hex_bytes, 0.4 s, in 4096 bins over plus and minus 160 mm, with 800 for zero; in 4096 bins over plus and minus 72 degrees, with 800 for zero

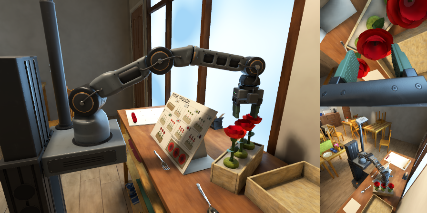R 338 240 702, 0 100 1, 100 0 4, 62. Base. Camera 500, 0 28 96, 100 0 0

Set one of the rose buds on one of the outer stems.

B0D5425897FC7FF7EB865800800800
